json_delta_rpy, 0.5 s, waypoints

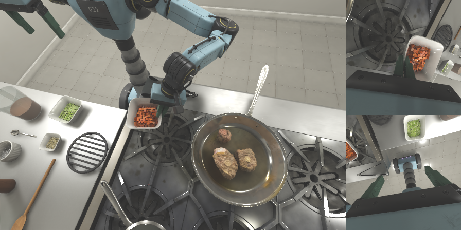R 357 3 369, 0 0 -100, 0 -100 0, 110. L 450 382 141, 31 -32 -90, 22 -89 39, 4. Camera 675 539 666, -40 -19 -90, -27 96 -8

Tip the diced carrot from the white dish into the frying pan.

{"right": {"position": {"x": 0.0, "y": -0.8, "z": 0.1}}, "left": {"position": {"x": -3.5, "y": 123.7, "z": 0.0}, "rotation": {"roll": 0.0, "pitch": 0.0, "yaw": 4.8}, "grip": 0.00}}
